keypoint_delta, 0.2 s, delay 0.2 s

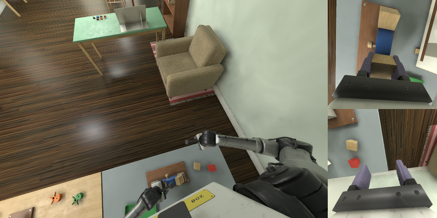R 243 780 95, 0 100 0, -27 0 96, 64. L 2 859 -172, 42 90 11, 26 0 -97, 43. Base. Camera 1008, 0 91 41, 100 0 0

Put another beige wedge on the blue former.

R500500500 L500512500505500480494500520 B500500500
